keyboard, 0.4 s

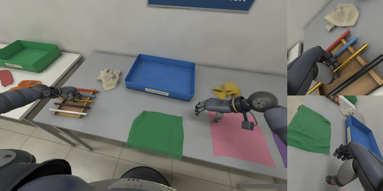R 307 520 269, 0 100 0, -84 0 54, 60, tips 15 9 124, 21 84 125, 4 84 125, -13 84 121, -28 87 109. L -438 612 443, 0 100 0, -26 0 -97, 7, tips 16 -36 124, 22 -59 125, 3 -58 125, -12 -55 122, -28 -55 109. Base. Head 10 52. Camera 642, 0 79 61, 100 0 0

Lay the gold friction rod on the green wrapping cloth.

L> d24 r51 s8 x7
